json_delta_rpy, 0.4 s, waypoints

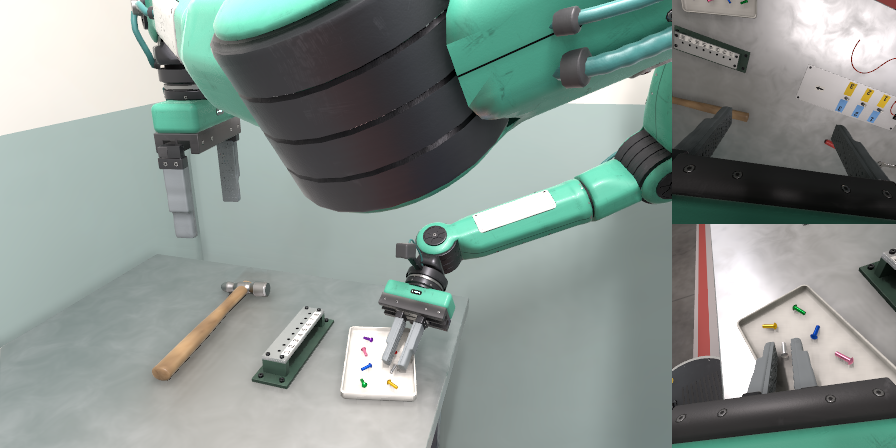R 467 -182 21, 28 77 -58, 94 -34 0, 16. L 661 -6 321, 0 0 -100, 0 100 0, 110. Camera 406 511 505, 20 -92 -35, -98 -20 -3

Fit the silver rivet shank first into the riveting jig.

{"right": {"position": {"x": 0.1, "y": 0.0, "z": -0.1}, "rotation": {"roll": -0.1, "pitch": -0.1, "yaw": 0.0}, "grip": 0.00}, "left": {"rotation": {"roll": -0.1, "pitch": -0.1, "yaw": 0.0}}}
